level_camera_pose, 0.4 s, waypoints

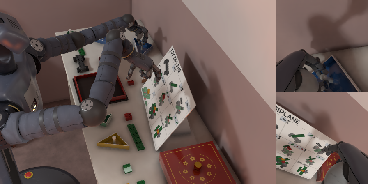R 31 973 1175, 0 100 0, 100 0 0, 96, tips 15 -12 123, 24 105 124, 6 106 125, -10 40 66, -21 39 60. L 36 1258 1833, 0 100 0, -65 1 -76, 9, tips 15 -34 124, 24 -58 125, 7 -58 125, -10 -40 66, -22 -39 59. Camera 1304, 1 67 75, 100 -1 0
R508743544500600500600500500096t500500500i500500500m500500500r500500500l500500500 L509815708500600500435501424009t500500500i500500500m500500500r500500500l500500500

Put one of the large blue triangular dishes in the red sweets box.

Rm499500500 L509814708500600500435501424000t501491498i499506498m499503499r500500495l501499496
